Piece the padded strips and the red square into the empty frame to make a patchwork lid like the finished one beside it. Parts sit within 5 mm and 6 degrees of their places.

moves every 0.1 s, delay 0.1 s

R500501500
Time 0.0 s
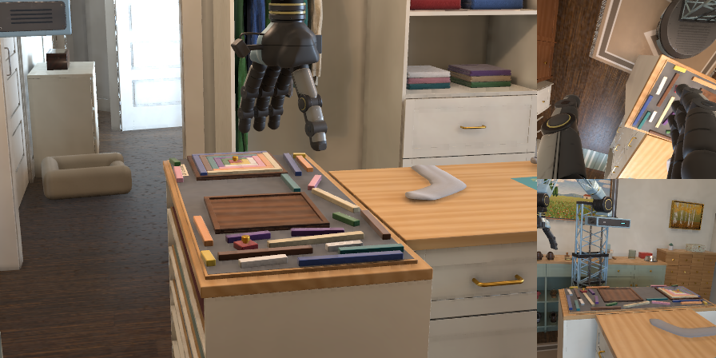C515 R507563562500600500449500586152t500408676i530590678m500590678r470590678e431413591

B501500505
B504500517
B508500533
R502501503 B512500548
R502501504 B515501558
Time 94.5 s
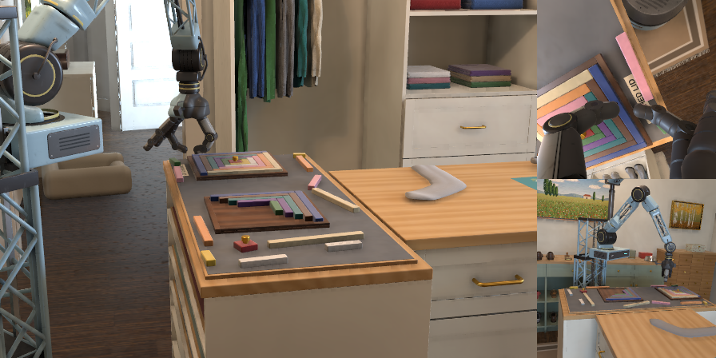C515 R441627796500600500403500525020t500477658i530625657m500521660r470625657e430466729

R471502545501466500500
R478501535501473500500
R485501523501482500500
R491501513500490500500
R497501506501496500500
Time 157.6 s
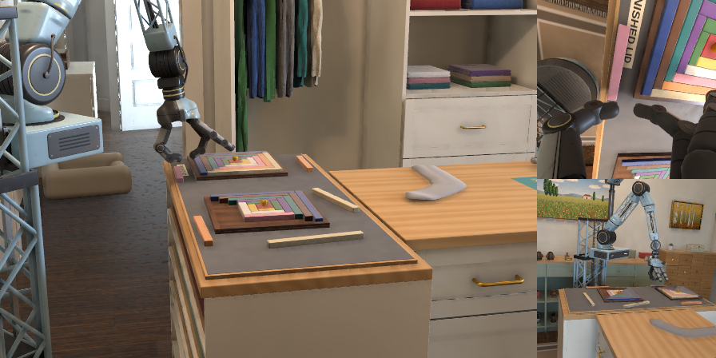C515 R441627773516599504594484530021t500476658i530624657m500521660r470625657e402454734

R487501521501509499500
R493500511500505500500
R497501504500502500500
hold
hold
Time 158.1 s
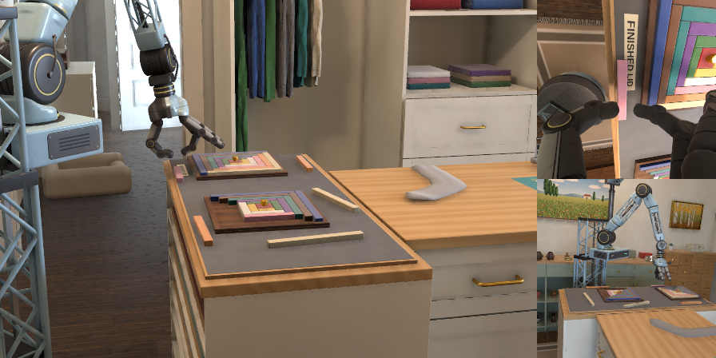C515 R435627783517598502597483515021t500476658i530624657m500521660r470625657e395456741

hold
hold
hold
R500511500500499500500
R501521499
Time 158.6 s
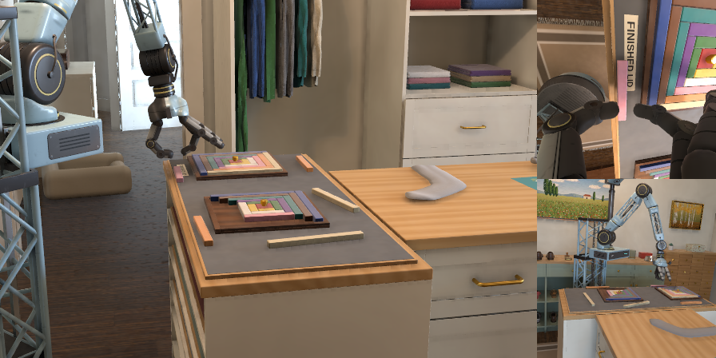C515 R435627783517598503597482515021t500476658i530624657m500521660r470625657e395456742

R501528499500498500500
R500527500
R499521500
R500514500
hold
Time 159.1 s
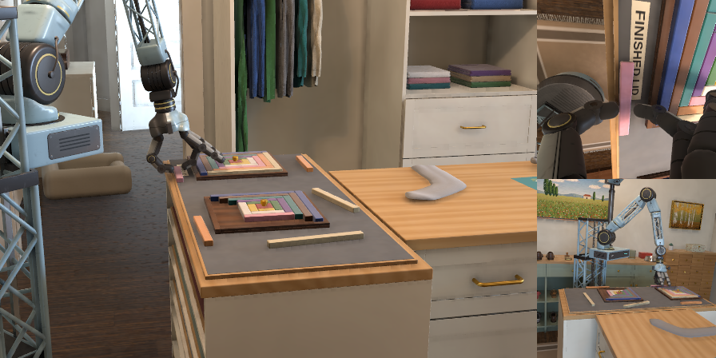C515 R435638783517598503597483517021t500476658i530624657m500521660r470625657e397463750

hold
hold
hold
Rt500502500m500498500
Rt500505500m500495500
Rt500505500
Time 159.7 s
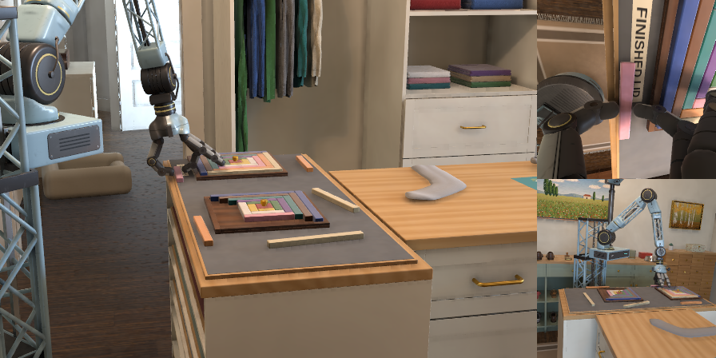C515 R435640783517598503597482517020t500477658i530624657m500520660r470625657e397464752

Rt500505500m500495500
Rt500504500m500495500
Rt500499499i500499500m500498499
Rt500500498i500494505m500496497r500496503
R500498500i500493506r500493506
R500493500t500503499i500493505m500495498r500492506
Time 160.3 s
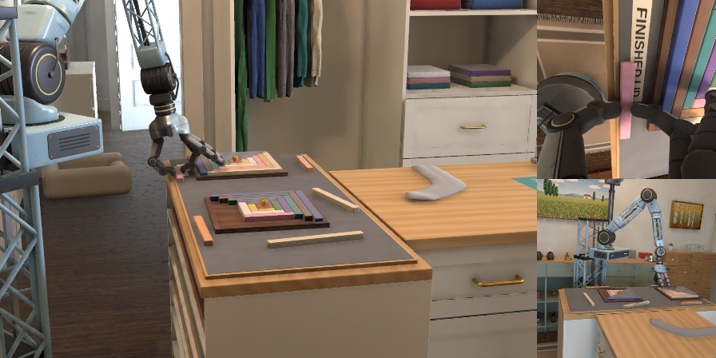C515 R435640783517598503597482517013t500480658i530623658m500516660r470624658e397464751

R500487500i500492506r500492506
R501483498t500504499i500492506m500496499r500492506
R504482492i500494504r500492505
R508482482i500493505r500493505
R513485470500500501500
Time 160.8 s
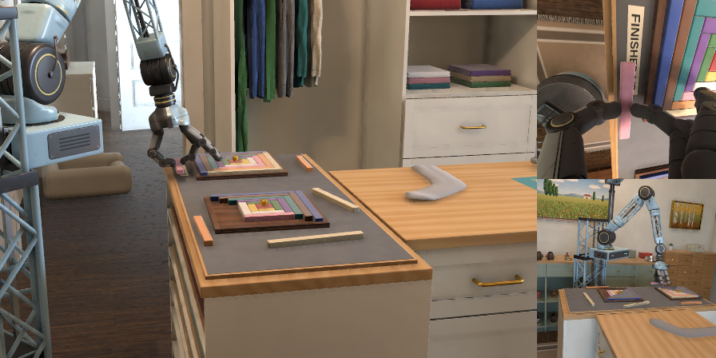C515 R436632781517598503597482517012t500480658i530611668m500516661r470610668e396457742

R518489460i500496503r500496502
R523494451
R525498445499500501500
R525500443
R525501443499500501500
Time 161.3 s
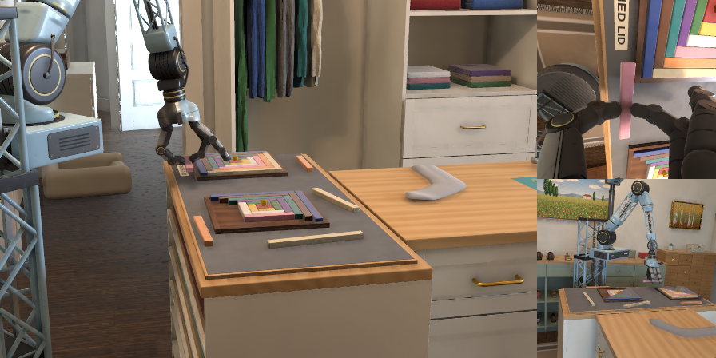C515 R445627760516599503597483517012t500480658i530606671m500516661r470605671e404452730

R525501445e521492465
R525501445499500501500e519493465
R524501447e517494466
R522501449e516495466
R522501451500501501500e514496466
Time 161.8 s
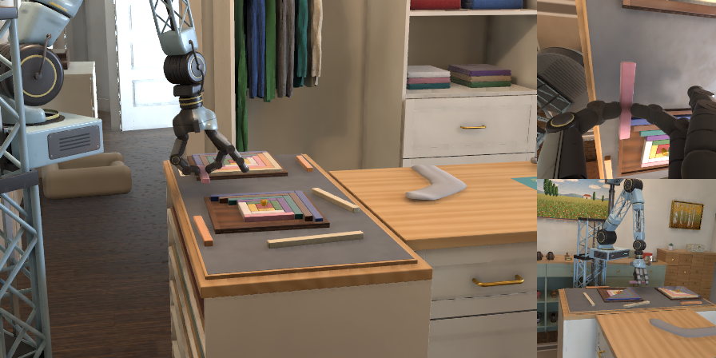C515 R460627728515599502597485518012t500480658i530606671m500516661r470605671e419450710

R522501452e513497465
R524501450e513497463
R524500448e512497462
R523501450e509498465
R520501455499500501500e507499468
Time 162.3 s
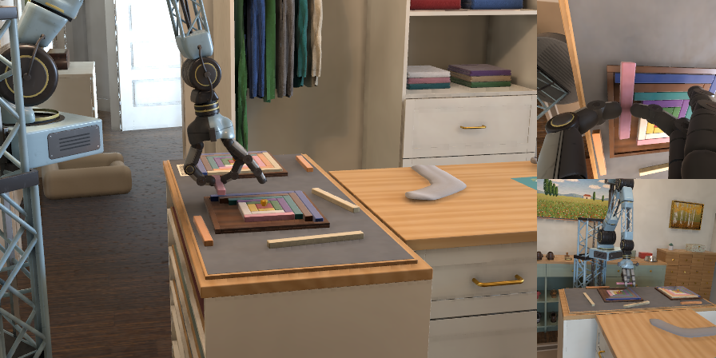C515 R470627705514599503598486517012t500480658i530606671m500516661r470605671e427450695

R517501461e505500472
R513501471e502499480
R508501482e499498488
R504501492e497498495
R501501497e495497499
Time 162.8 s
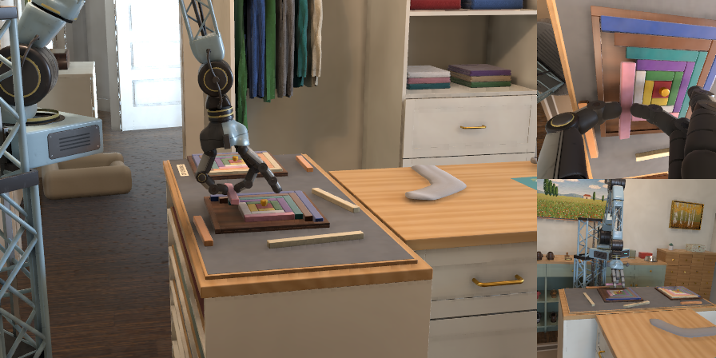C515 R479627687513599502598487517012t500480658i530606671m500516661r470605671e431451681

Re495497501
hold
hold
R501508501
R502515502
